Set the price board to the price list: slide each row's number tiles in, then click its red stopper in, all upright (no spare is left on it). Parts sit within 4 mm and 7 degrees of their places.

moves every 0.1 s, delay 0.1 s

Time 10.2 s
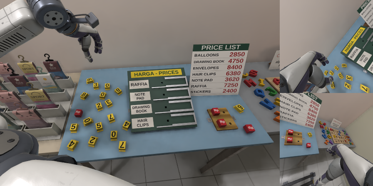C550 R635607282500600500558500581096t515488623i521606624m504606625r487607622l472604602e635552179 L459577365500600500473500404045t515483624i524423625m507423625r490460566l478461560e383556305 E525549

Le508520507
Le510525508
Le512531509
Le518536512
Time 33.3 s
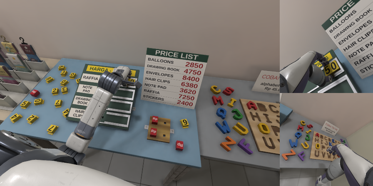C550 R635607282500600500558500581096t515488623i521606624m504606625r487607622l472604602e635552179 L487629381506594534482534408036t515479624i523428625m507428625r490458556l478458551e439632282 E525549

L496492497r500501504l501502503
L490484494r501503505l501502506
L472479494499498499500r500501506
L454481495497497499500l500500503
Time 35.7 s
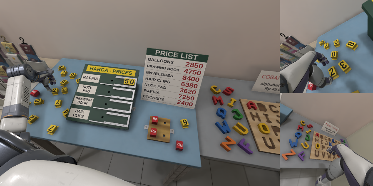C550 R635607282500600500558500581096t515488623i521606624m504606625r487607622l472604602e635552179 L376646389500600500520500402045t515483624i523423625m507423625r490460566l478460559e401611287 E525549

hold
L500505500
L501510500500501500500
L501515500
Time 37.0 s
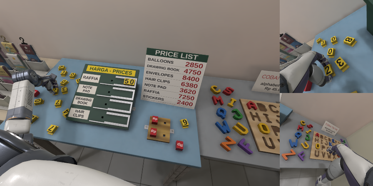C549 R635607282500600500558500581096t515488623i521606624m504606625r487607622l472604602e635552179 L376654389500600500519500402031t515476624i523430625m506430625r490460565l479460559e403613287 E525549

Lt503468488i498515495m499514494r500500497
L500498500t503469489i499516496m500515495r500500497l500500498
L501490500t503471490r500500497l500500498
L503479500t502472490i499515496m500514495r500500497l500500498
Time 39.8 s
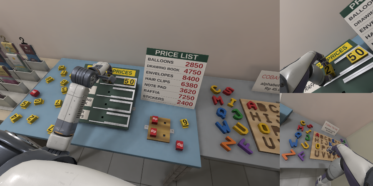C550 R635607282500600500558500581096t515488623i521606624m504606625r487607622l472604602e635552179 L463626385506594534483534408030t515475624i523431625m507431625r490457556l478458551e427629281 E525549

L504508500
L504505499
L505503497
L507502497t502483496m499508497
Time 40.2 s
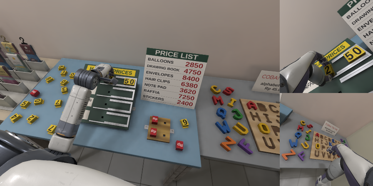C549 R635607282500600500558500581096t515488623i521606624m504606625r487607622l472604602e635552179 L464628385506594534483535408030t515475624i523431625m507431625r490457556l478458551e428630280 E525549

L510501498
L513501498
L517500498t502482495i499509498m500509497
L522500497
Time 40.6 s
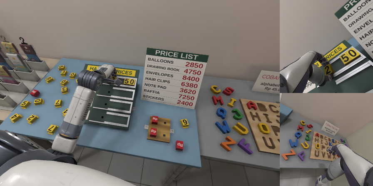C549 R635607282500600500558500581096t515488623i521606624m504606625r487607622l472604602e635552179 L469629384506594534483535408030t515475624i523431625m506431625r490457556l478458551e430631279 E525549

L525500496
L524501496
L520501497t501486497i500507499m500507498
L511501499t500495499i500502499m500502499
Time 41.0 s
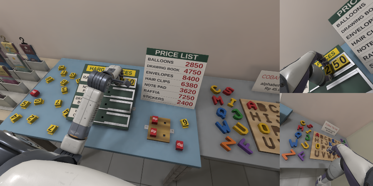C549 R635607282500600500558500581096t515488623i521606624m504606625r487607622l472604602e635552179 L478629383506594534483535408030t515475624i523431625m506431625r490457556l478458551e437632280 E525549

Lt500501500i500499500m500499500
Lt500503500i500497500m500497500
hold
Li500498500
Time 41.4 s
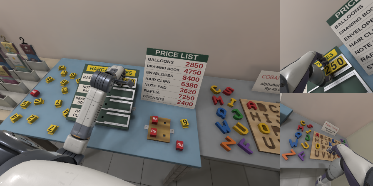C549 R635607282500600500558500581096t515488623i521606624m504606625r487607622l472604602e635552179 L480629382506594534483534408034t515478624i523429625m506429625r490457556l478458551e439632280 E525549

L499499499t500505500i500496500m500495500r500501501l500500501
L495493497t501506500i500496500r500502504l500502504
L488487493t500505500i500496500r500501503l500501503
L472486489499499500500t500502500r500501506l501502505
L455491487497497500500l500500503
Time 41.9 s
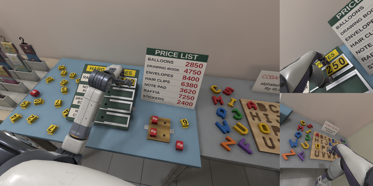C550 R635607282500600500558500581096t515488623i521606624m504606625r487607622l472604602e635552179 L478626381506594534483535408045t515483624i524424625m506424625r490459559l478460554e437632280 E525549

L442496487495495500500l500500503
L437502488493494499500r500500502l500500502
L436506489492493499500r500500502
L435509490491492499500r500500502
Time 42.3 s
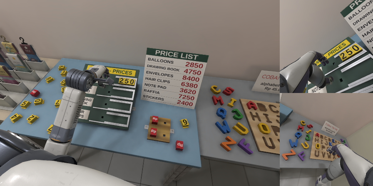C549 R636607282500600500558500581096t515488623i521606624m504606625r487607622l472604602e635552179 L453625375505596527490527404046t515484624i524423625m506423625r490459564l478460558e422629273 E525549

L436510491491492500500l501500501
L436512491491491500500r500501501
L436514491491491501500
L436515492491491501500
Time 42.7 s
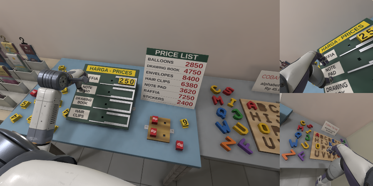C549 R635607282500600500558500581096t515488623i521606624m504606625r487607622l472604602e635552179 L427629371503599515501515401046t515484624i524423625m506423625r490460566l479460559e412625269 E525549

L437517492491492501500
L439520492492493501500l500501501
L444524492494494501500
L452526493495495501500
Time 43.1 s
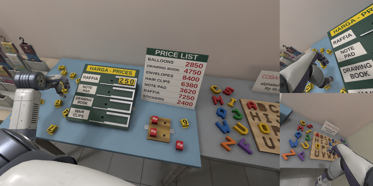C550 R635607282500600500558500581096t515488623i521606624m504606625r487607622l472604602e635552179 L404636368501600505511505401046t515484624i524423625m506423625r490460566l479461559e407622267 E525549

L467524495497497501500
L483520498499498501500
L494512499
hold
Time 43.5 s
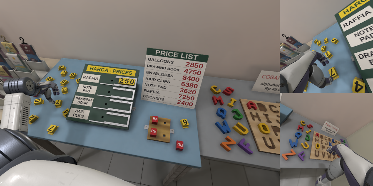C550 R636607282500600500558500581096t515488623i521606624m504606625r487607622l472604602e635552179 L390645366500600500515500401046t515484624i524423625m506423625r490460566l479461560e405621265 E525549

L501500500
hold
hold
L500505500
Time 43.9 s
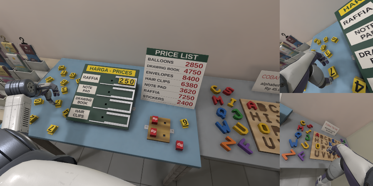C549 R635607282500600500558500581096t515488623i521606624m504606625r487607622l472604602e635552179 L389646366500600500516500401046t515484624i524423625m506423625r490460566l479461560e405621265 E525549

L500510500
L500514500500501500500
L500515500t500496500i500503500m500503500
L500514500t501491499i500504500m500504499l500499499
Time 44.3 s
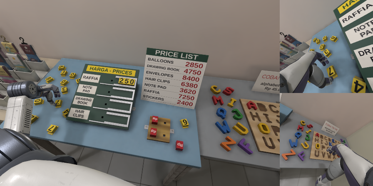C549 R635607282500600500558500581096t515488623i521606624m504606625r487607622l472604602e635552179 L389649366500600500515500401046t515484624i524423625m506423625r490460566l479461560e406622264 E525549

L500509500t500496500i500504500m500504500
L500504500t500497500i500505500m500504500
Lt499498501i500504500m500504501l501500501
Li500504500m500504500
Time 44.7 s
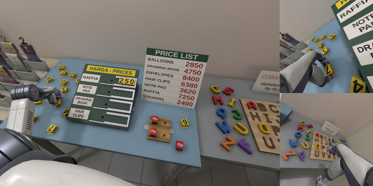C550 R635607282500600500558500581096t515488623i521606624m504606625r487607622l472604602e635552179 L389654366500600500515500401036t515478624i524428625m506428625r490460566l478461559e407623263 E525549

Lt499500500i500501500m500501500
Lt501486497i499506499m500506498r500499499l500500499
L500499500t503474492i499512497m499511496r500500497l500500497
L502491501t503471490i499514496m499513495
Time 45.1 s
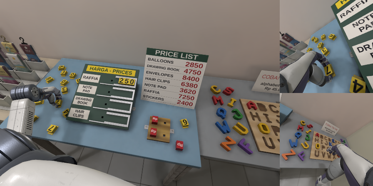C550 R635607282500600500558500581096t515488623i521606624m504606625r487607622l472604602e635552179 L389654366500600500515500401030t515476624i523431625m507430625r490460565l479461559e407623263 E525549

L505482501500502500500t503473491i499515496m499514495r500500497l501500497
L512472503501513500500t502476492i498514496r500500497
L519467505502526500500t502478494i498513497m500513496r500500497l501499498e483487507
L527467507504538500500t502481495i499511498m500510497r500500497l500500498
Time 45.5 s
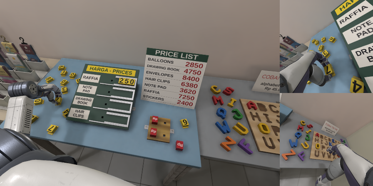C550 R635607282500600500558500581096t515488623i521606624m504606625r487607622l472604602e635552179 L393645367500600501503501400029t515475624i524431625m506431625r490460561l479460556e402619265 E525549

L531472508504545501500t502484496i499509498m500509497r500500497l500500498
L533477508505549502500t501486497i499507498m499507498l500500498
L534480508505552502500t501490498i499506499m499505499r500499498l500499498e484479527
L533484508506553503500t501491498i500505499l500499498
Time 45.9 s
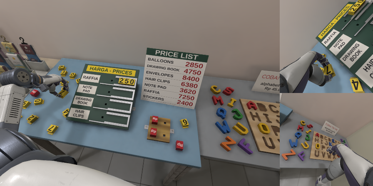C549 R635607282500600500558500581096t515488623i521606624m504606625r487607622l472604602e635552179 L404635370500600506451505413030t515476624i524431625m506431625r490460559l479460553e396613270 E525549

L533485508506553504500t501491498m500504499
L533487508506553505500i500505499r499499499l500499499
L533488508506554506500
L533489508506554507500i499505499r499499499
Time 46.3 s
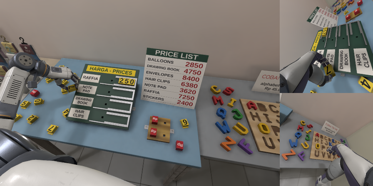C550 R635607282500600500558500581096t515488623i521606624m504606625r487607622l472604602e635552179 L417629373501599514405506470030t515476624i524431626m506431626r490459557l478459552e392604284 E525549

L532490508506554508500t501490498m500505498r500498499e511476548
L532491508507553509500e519482546
L534491509507553510500t501489498
L535491509507552512500i499506498
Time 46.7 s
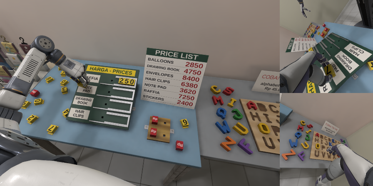C550 R635607282501600500558500581096t515488623i521606624m504606625r487607622l472604602e635552179 L431625376504598521410494544030t515476624i524431626m506431625r490457556l478458551e396594303 E525549

L537492509507551512500t501488497m500505498
L539493510507549513500e527483534
L541496511507547513500t501485496i500507498m500506498e523476531
L539500511507541512500t501482495i499509498m500508497e523477528
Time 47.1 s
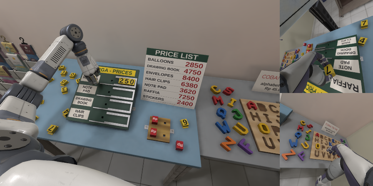C550 R635607282501600500558500581096t515488623i521606624m504606625r487607622l472604602e635552179 L446622380505596528464475590030t515476624i523431625m506431625r490457556l478458551e408588319 E525549

L538505511506535510500t501480495i499511498m499510497e526484524
L529509509503522507500t501479495e521490516
L519511507502511504500e513493510
L508508503t502481495i499510497m500509497e505496504
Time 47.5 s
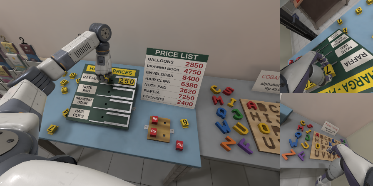C550 R635607282500600500558500581096t515488623i521606624m504606625r487607622l472604602e635552179 L460623384506594533514466593029t515476624i523431625m506431625r490457556l478458551e417581329 E525549

Lt502485496i499508498m500508498
Lt501488497i499507498m500506498
L500500500t501489498i499506499m500505499
Lt501490498i500505499
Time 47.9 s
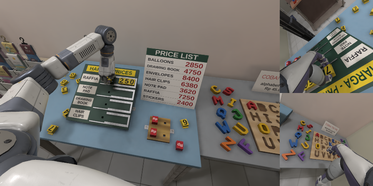C549 R636607282501600500558500581096t515488623i521606624m504606625r487607622l472604602e635552179 L462625385506594534517466592030t515476624i523431625m506431625r490457556l478458551e419580330 E525549

L501502500
L503505499500501500500t501490498
L504508499t501491498i499505499m500504498e501498502
L505508500i499504499e501495503
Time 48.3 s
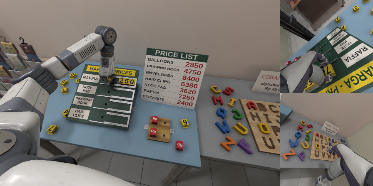C550 R635607282500600500558500581096t515488623i521606624m504606625r487607622l472604602e635552179 L463626385506594534518466592030t515476624i524431625m507431626r490457556l478458551e419580330 E525549

L504506500t501492498e500495502
L504504498t501489498i499505499m499505499e500497501
L505502497t501485496i499507498m499506498e499496501
L508501498t501481495i499509498m499508498e502496503
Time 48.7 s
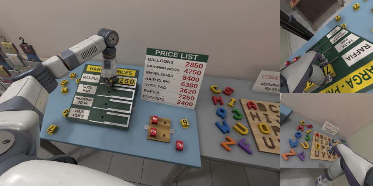C549 R635607282500600500558500581096t515488623i521606624m504606625r487607622l472604602e635552179 L465629385506594534518466592030t515476624i523431625m506431625r490457556l478458551e419578331 E525549

L511501499e505496504
L513500498t501480495e506497504
L514500498t501481495m500508497e507498504
L514500498e507497504
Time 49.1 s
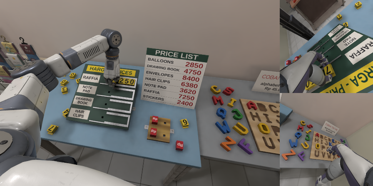C549 R635607282500600500558500581096t515488623i521606624m504606625r487607622l472604602e635552179 L469628384506594534518466592030t515476624i523431625m506431625r490457556l478458551e421577332 E525549

L512500499t501491498i500505499m500504499e506496504
Lt501500500i500499500m499500500
Lt500502500i500498500m500498500
Lt499503500i500497500m500497500
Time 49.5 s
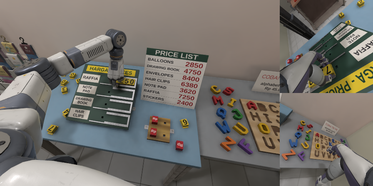C549 R635607282500600500558500581096t515488623i521606624m504606625r487607622l472604602e635552179 L473628383506594534518466592031t516477624i524431625m506431625r490457556l478458551e422575333 E525549

L501501500
hold
L498496498t500504500i500495500m500495500r500500503l500501503
L495487496t500504500m500495500r500501504
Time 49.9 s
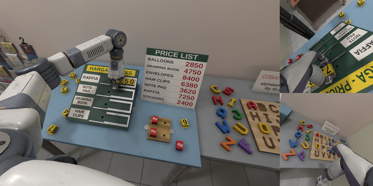C550 R635607282500600500558500581096t515488623i521606624m504606625r487607622l472604602e635552179 L473629383506594534518466592036t515479624i524428625m506428625r490457556l478458551e422576333 E525549

L485479497499495498500r500502507l501502506e484485497
L472476499497486495500r500501504e475481493
L459480504495476492500r500500503l500500503
L451487508494468490500r500500502l500500502
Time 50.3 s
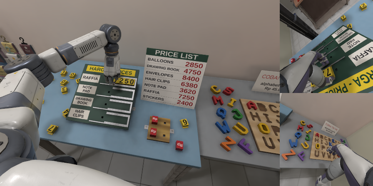C549 R635607282500600500558500581096t515488623i521606624m504606625r487607622l472604602e635552179 L465621382506594532505468594045t515483624i524423625m506423625r490459563l479461557e413570330 E525549

L448495512493463489500r500500502
L450499514493460489500
L452502514493458490500r500501501l501500501
L454503514493457490500r500501501
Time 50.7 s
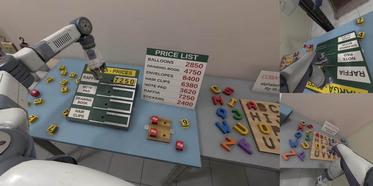C550 R636607282500600500558500581096t515488623i521606624m504606625r487607622l472604602e635552179 L448619386505596526459478588045t515483624i524423625m506423625r490459565l478461559e405569325 E525549

L456505514493456491500
L456506514493455492500
L456507514493454493500
L457507514494454493500
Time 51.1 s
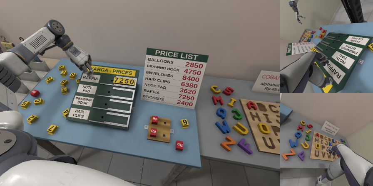C549 R635607282500600500558500581096t515488623i521606624m504606625r487607622l472604602e635552179 L429620392503598519412494548045t515483624i524423625m506423625r490460566l479461559e398569319 E525549

L457508515494454494500
L457510515494454495500
L457513515494455497500
L457515515495456498500e488494488
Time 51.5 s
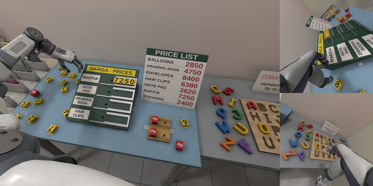C549 R635607282500600500558500581096t515488623i521606624m504606625r487607622l472604602e635552179 L411624398502599511401504485045t515483624i524423625m506423625r490460566l479461559e391568313 E525549

L457518514495457498500
L457523514496459499500
L461530513496463500500
L468536512496469501500
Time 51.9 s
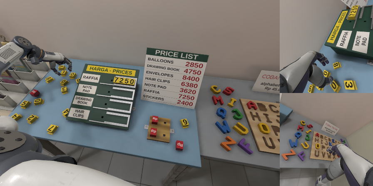C549 R635607282500600500558500581096t515488623i521606624m504606625r487607622l472604602e635552179 L391632405501600503433503426045t515483624i524423625m506423625r490460566l479461559e389568310 E525549

L478535508497478501500
L489529504499489501500
L496520502500496501500
hold
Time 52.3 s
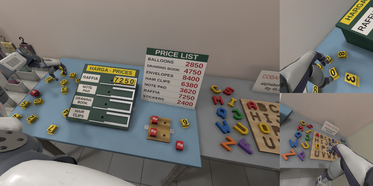C550 R635607282500600500558500581096t515488623i521606624m504606625r487607622l472604602e635552179 L383645407501600500456500410045t515483624i524423625m506423625r490460566l479461559e393574313 E525549

L501502500
hold
hold
L501505500
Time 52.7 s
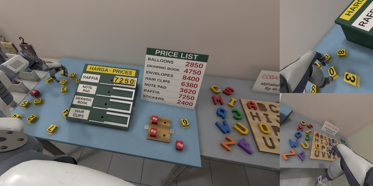C549 R635607282500600500558500581096t515488623i521606624m504606625r487607622l472604602e635552179 L383646407500600500456500410045t515483624i524423625m506423625r490460566l479461559e393574313 E525549

L500510500
L500515500
L500515501
L501513501t501491499i500505499m500504499l500500499
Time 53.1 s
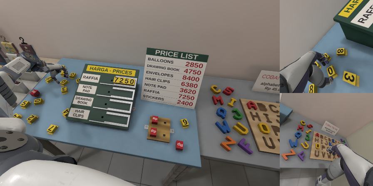C549 R635607282500600500558500581096t515488623i521606624m504606625r487607622l472604602e635552179 L383649407500600500456500410045t515483624i524423625m506423625r490460566l479461559e395576314 E525549

L500509500t500495500i500505500m500505500l500501500
Lt500496500
L500502500t499498501i500504501m500504501l500500501
Lt500497500i500504500m500505500
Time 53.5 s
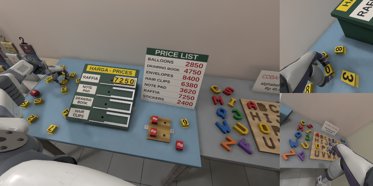C550 R635607282500600500558500581096t515488623i521606624m504606625r487607622l472604602e635552179 L383653407500600500456500410035t515478624i524428625m506427625r490460566l479461559e398579316 E525549

Lt500499500i500501500m500501500
Lt501486496i499507498m500506497r500500499l500500498
L500499499t502474492i499512497m500511496r500500497
L501490499t503471490i498515496m500513495l501500497
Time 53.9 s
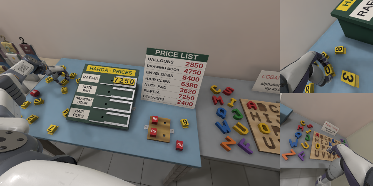C550 R635607282500600500558500581096t515488623i521606624m504606625r487607622l472604602e635552179 L383653407500600500456500410030t515475624i524430625m506430625r490460565l479461559e398579316 E525549

L502478500i498515496m499514495r500500497l501499497
L509462502t502474492r500500497
L517451506t502475492i499514496m499513496l501500498e481470491
L528448518t502477493i499513496m500511496r500500497l500500498
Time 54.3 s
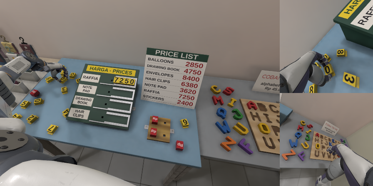C550 R636607282500600500558500581096t515488623i521606624m504606625r487607622l472604602e635552179 L385645408500600500456500410029t515474624i523431625m506431625r490460562l479460556e393574312 E525549

L538452528t502480494i499511497m500509497l500500498
L551462524t501483496i499509498m500508498r500499497l500500498
L555472509t501484496i499508498l500499498
L552481487502499500500t501485496m500507498l500499498
